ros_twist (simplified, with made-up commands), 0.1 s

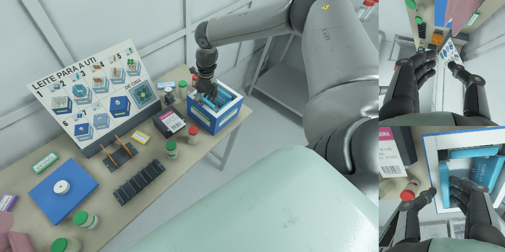R 558 -395 168, 0 -5 -100, 18 -98 5, 24, tips 0 -20 144, 23 22 147, 0 22 147, -23 22 147. L 442 459 411, 30 -64 -70, 91 42 0, 24, tips 0 21 145, 23 -20 146, 0 -20 146, -23 -20 146. Base. Camera 116 -39 786, 48 -30 -82, -53 -85 0

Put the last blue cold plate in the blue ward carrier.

right_twist: {linear: {x: 0.003, y: 0.014, z: -0.004}, angular: {x: 0.00, y: 0.00, z: 0.00}}
right_gripper: {position: 0.027}
right_thumb: {thumb_x: 0.000, thumb_y: -0.015, thumb_z: 0.000}
right_index: {index_x: 0.000, index_y: 0.015, index_z: 0.005}
right_middle: {middle_x: 0.000, middle_y: 0.000, middle_z: 0.000}
right_ring: {ring_x: 0.000, ring_y: 0.015, ring_z: 0.005}
left_twist: {linear: {x: 0.000, y: 0.000, z: 0.000}, angular: {x: 0.00, y: 0.00, z: 0.00}}
left_gripper: {position: 0.024}
left_thumb: {thumb_x: 0.000, thumb_y: 0.000, thumb_z: 0.000}
left_index: {index_x: 0.000, index_y: 0.000, index_z: 0.000}
left_middle: {middle_x: 0.000, middle_y: 0.000, middle_z: 0.000}
left_ring: {ring_x: 0.000, ring_y: 0.000, ring_z: 0.000}
cmd_vel: {linear: {x: 0.000, y: 0.000}, angular: {z: 0.00}}
